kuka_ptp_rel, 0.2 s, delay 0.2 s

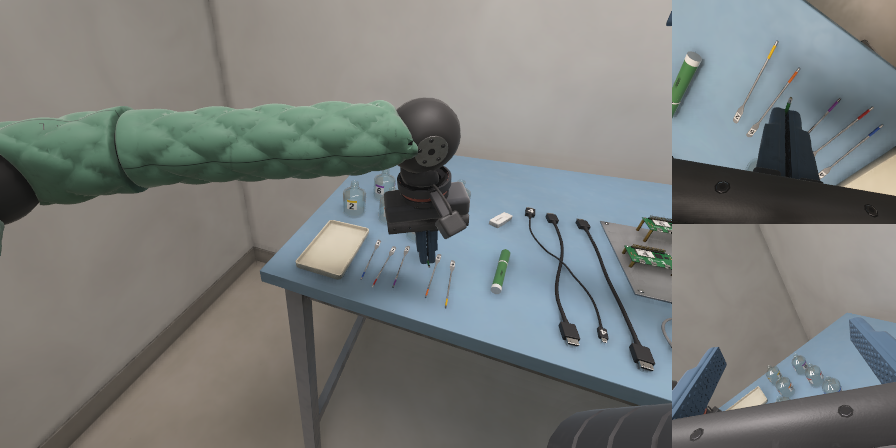R joints 116 130 -64 131 -65 50 6, 327 -657 389, 98 16 -7, 15 -97 -18, 110. L joints 99 -6 -84 109 94 -79 83, 417 -375 75, 0 -24 -97, 55 81 -20, 2. Torso joints 470. Camera 133 -51 400, 73 -40 -55, -48 -88 0

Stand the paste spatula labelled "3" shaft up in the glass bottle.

L: PTP_REL {A1 -1.20, A2 0.24, A3 2.17, A4 -2.73, A5 4.75, A6 -0.68, A7 2.82}
L: GRIP(0.4)
